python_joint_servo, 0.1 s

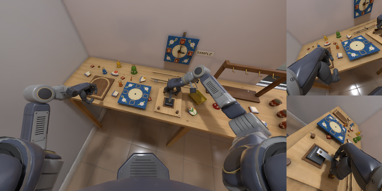R joints 47 56 -73 68 86 -73 -63, 536 -191 897, 0 1 -100, 27 96 1, 6, tips 17 32 107, 18 60 108, 7 45 64, -10 42 58, -22 42 52. L joints 86 39 -69 112 63 -80 3, 437 268 997, 0 -34 -94, -98 17 -6, 18, tips 17 -24 107, 17 -70 107, 6 -44 74, -10 -40 66, -21 -39 59. Torso joints 637. Base. Head 0 55. Camera 106 0 1488, 57 0 -82, 0 -100 0
right.servo_j([0.819, 0.978, -1.270, 1.192, 1.493, -1.269, -1.108])
right.gripper.move(0.006)
right.move_thumb(0.017, 0.032, 0.107)
right.move_index(0.018, 0.060, 0.108)
right.move_middle(0.007, 0.045, 0.064)
right.move_ring(-0.010, 0.042, 0.058)
right.move_little(-0.022, 0.042, 0.052)
left.servo_j([1.507, 0.681, -1.209, 1.950, 1.107, -1.395, 0.045])
left.gripper.move(0.018)
left.move_thumb(0.017, -0.024, 0.107)
left.move_index(0.017, -0.070, 0.107)
left.move_middle(0.006, -0.044, 0.074)
left.move_ring(-0.010, -0.040, 0.066)
left.move_little(-0.021, -0.039, 0.059)
torso.move(0.637)
base.move(0.000, 0.000, 0.000)
head.move(-0.002, 0.959)

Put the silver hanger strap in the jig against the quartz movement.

right.servo_j([0.818, 0.974, -1.270, 1.188, 1.490, -1.265, -1.113])
right.gripper.move(0.000)
right.move_thumb(0.017, 0.036, 0.105)
right.move_index(0.019, 0.057, 0.106)
right.move_ring(-0.010, 0.041, 0.058)
left.move_middle(0.006, -0.043, 0.074)
